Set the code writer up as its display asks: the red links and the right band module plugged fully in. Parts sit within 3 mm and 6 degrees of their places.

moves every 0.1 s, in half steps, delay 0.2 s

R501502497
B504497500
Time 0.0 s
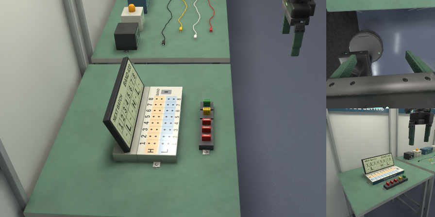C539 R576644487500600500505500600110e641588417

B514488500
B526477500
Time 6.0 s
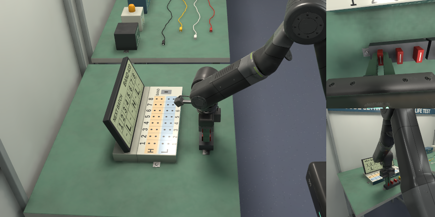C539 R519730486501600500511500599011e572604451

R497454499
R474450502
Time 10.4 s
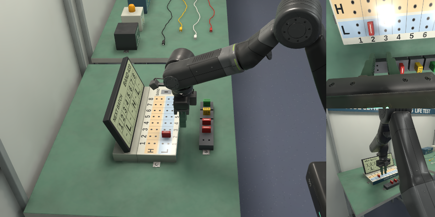C539 R503717493500600500510500600024e568607453

R547532508
R521522502
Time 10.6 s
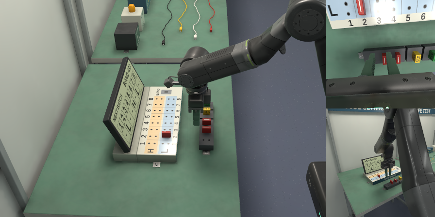C539 R516719495500600500510500599024e575603454

hold
hold
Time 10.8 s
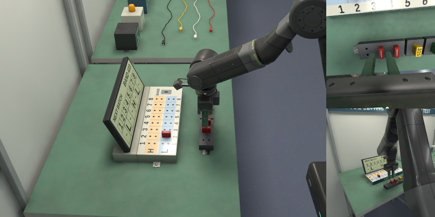C539 R520723496500600500510500599024e575603455

hold
R501514497
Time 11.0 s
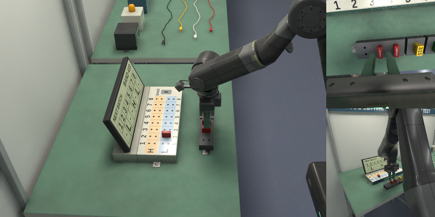C539 R520723496500600500510500599024e575603455

R501528497
R499532498
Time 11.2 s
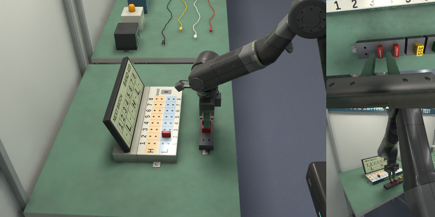C539 R520723496500600500510500599024e575603455

R500526500501500502476
R502518499
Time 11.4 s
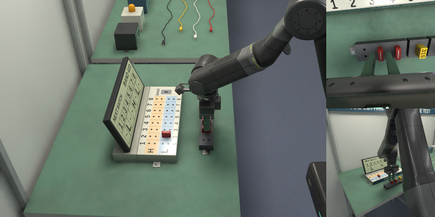C539 R520727496500600500510500599024e573604455

R504508498
hold
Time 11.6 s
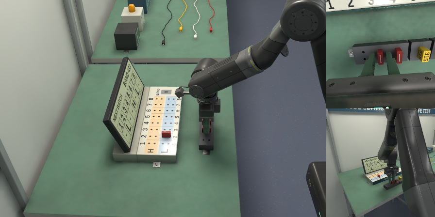C539 R519730496500600500510500599024e571606456

R502500499
hold
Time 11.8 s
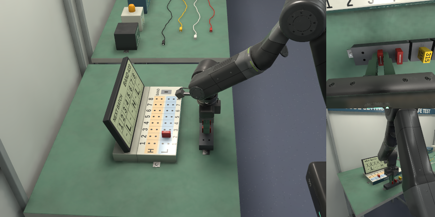C539 R520730496500600500510500599011e571606456

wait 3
R502490499
R502478499
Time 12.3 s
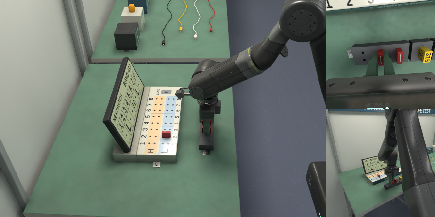C539 R520730496500600500510500599011e571606456

R502464499
R498454501
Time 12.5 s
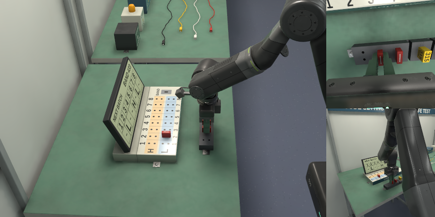C539 R520729496500600500510500599011e572606456

R472452512
R443456525
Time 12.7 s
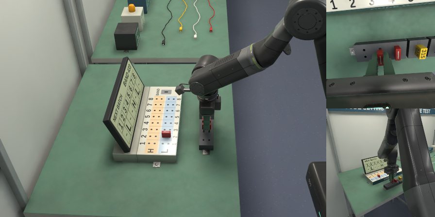C539 R519724496500600500510500599011e575603455

R420470536
R407482543
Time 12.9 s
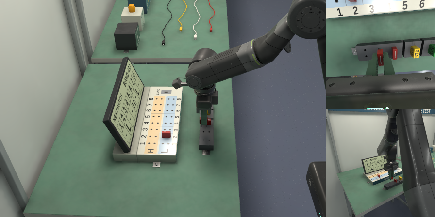C539 R514719499500600500510500599011e573604456

R402494546
R401500544
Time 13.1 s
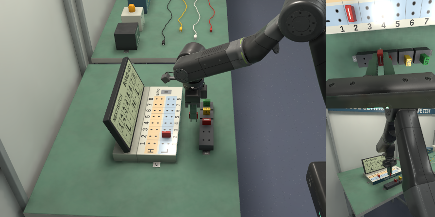C539 R504717503500600500510500599011e567609458

R403504543
R409508542
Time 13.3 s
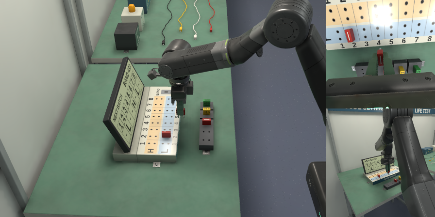C539 R493717508501600500510500599011e560615462

R431516533
R455520521
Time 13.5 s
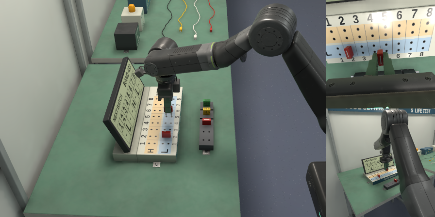C539 R485718512501600500510500599011e556619463

R478512509
hold
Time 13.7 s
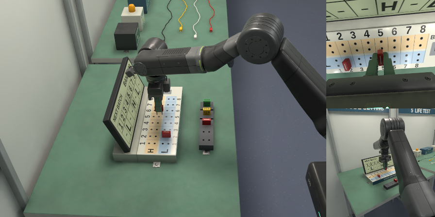C539 R478721516500600500510500599011e549628467

hold
hold
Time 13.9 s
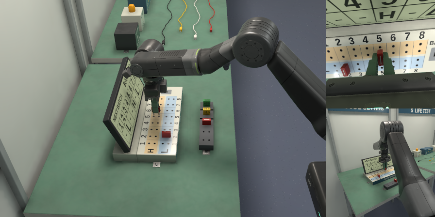C539 R476721516500600500510500599011e548629467

R501502497
R501506497
